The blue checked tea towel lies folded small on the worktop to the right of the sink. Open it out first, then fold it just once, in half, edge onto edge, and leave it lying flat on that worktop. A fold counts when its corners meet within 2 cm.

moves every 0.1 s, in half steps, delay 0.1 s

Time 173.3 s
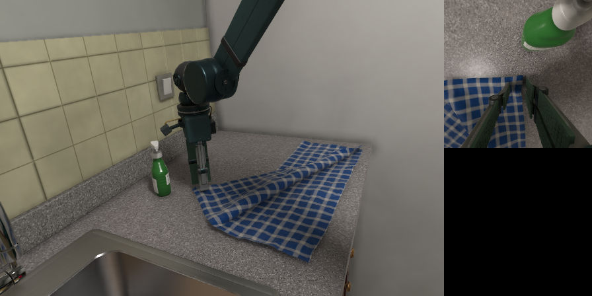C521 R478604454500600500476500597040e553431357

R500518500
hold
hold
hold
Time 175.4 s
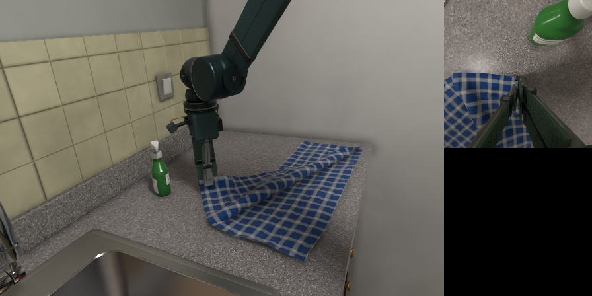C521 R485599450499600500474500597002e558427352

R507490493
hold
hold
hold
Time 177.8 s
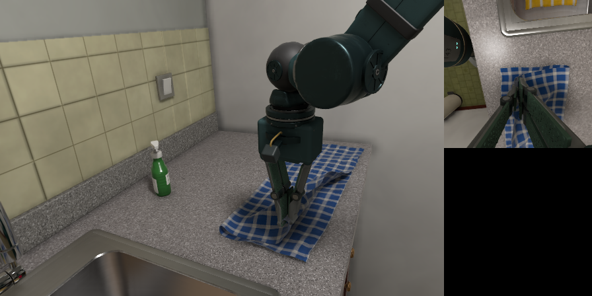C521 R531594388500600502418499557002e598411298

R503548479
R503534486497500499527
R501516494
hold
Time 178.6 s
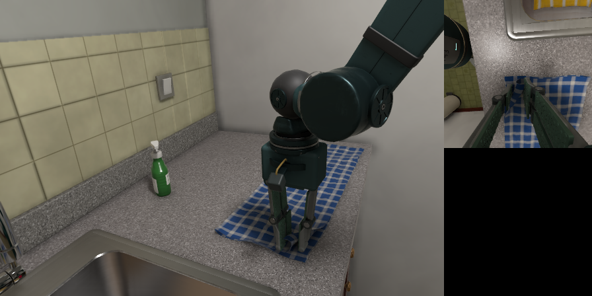C521 R532604383500600500417500555030e591412307

R525504484
R530502481
R532500479
R527502483
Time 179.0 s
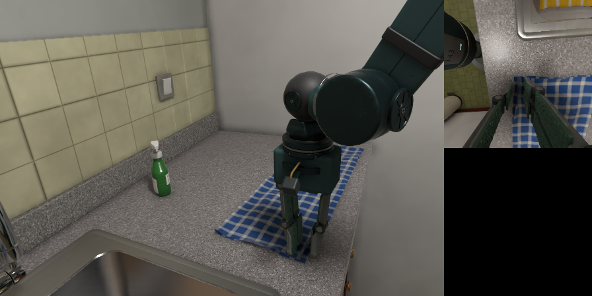C521 R539604379500600500417500555030e595411302

R519508488
R510514494
hold
R502504499
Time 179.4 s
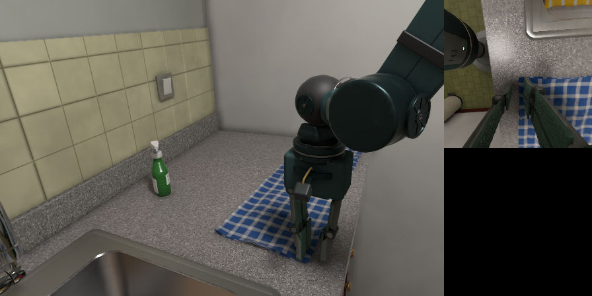C521 R541606377500600500417499555029e595411302

hold
hold
hold
R500504500
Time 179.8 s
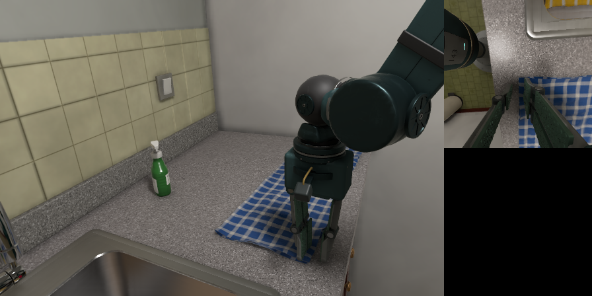C521 R541606377500600500417500555029e595411301

R500492500
R500476500
R499454503
R497436507500500500529
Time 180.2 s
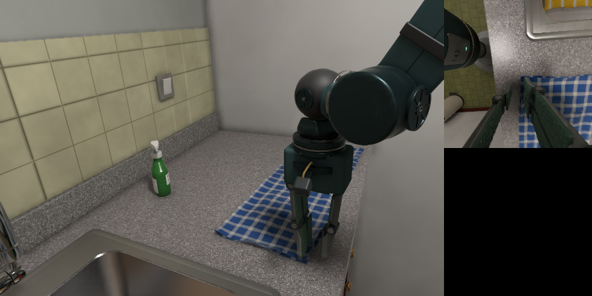C521 R541602377500600500417500555030e597411298

R494430509
R491432513501502502540
R494448513
R495466510
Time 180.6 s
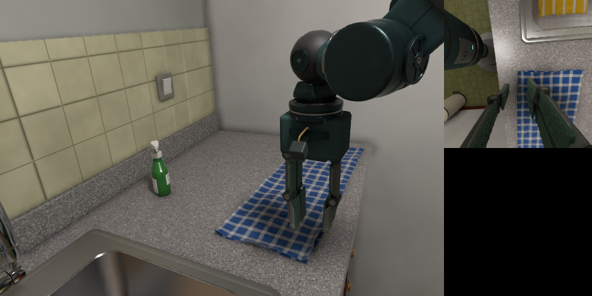C521 R540586380500600499417501556066e609413281

R494484506
hold
hold
hold
R499490503500500500509
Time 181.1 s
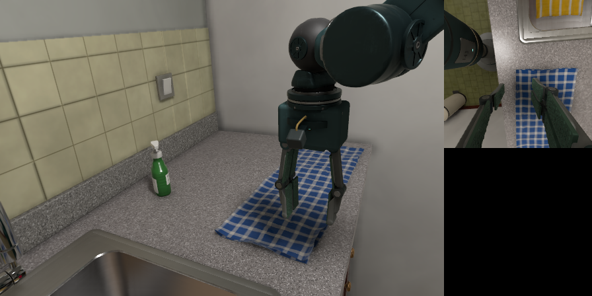C521 R539584380500600500417500556070e610413280

R496476505500500500530
R493462507
R489448512500500500540
R486434516500500500540
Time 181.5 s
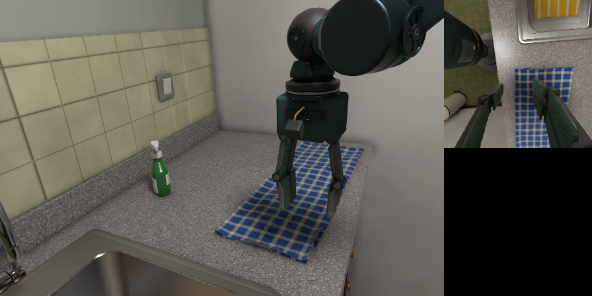C521 R538579381500600500417500556084e612414277

R486426516500500500540
R486432516500500500529
R487444513501500502523
R492458510
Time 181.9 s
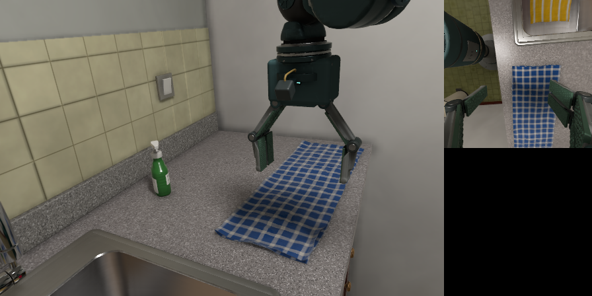C521 R535562385500600499417501556155e618416270

R494472506
R496488505
hold
hold
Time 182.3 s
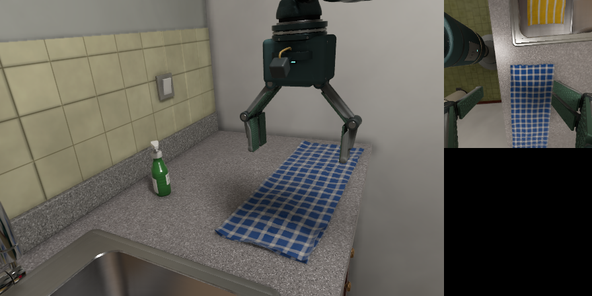C521 R534557386500600500417500556159e618416268

hold
hold
hold
hold
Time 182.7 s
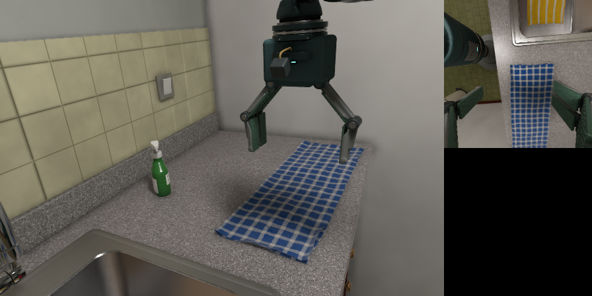C521 R534557386500600500417500556160e619416268

hold
hold
hold
hold
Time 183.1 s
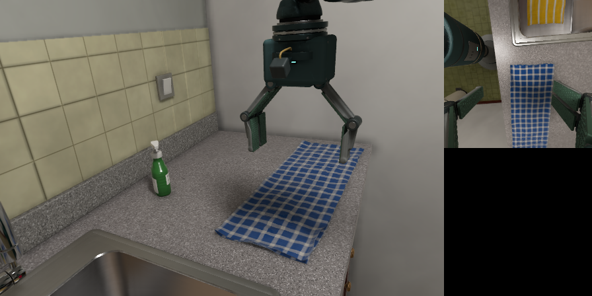C521 R534557386500600500417500556160e619416268

done
